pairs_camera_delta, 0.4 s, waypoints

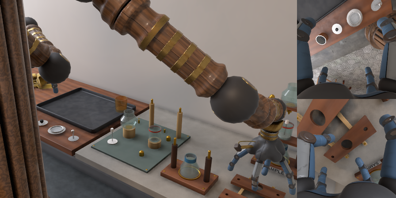R 413 294 1232, -2 91 41, 57 -32 76, 89, tips 0 -55 179, 114 0 177, 0 54 179, -115 0 177. L -532 -59 1571, -2 91 41, 94 16 -31, 195, tips 0 110 179, 110 0 179, 0 -110 179, -110 0 179. Base. Camera 1592, 2 -91 -41

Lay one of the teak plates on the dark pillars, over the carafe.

R: position x=-1 y=+10 z=+5 rotation rx=+0.2 ry=+0.9 rz=+0.2 grip=-1 thumb thumb_x=+0 thumb_y=+0 thumb_z=-1 index index_x=+0 index_y=+0 index_z=+0 middle middle_x=+0 middle_y=+0 middle_z=+0 ring ring_x=+0 ring_y=+0 ring_z=+0 | L: position x=+0 y=+0 z=+0 rotation rx=+0.1 ry=+0.0 rz=+0.0 | base forward=+0 left=+0 turn_left=+0.0
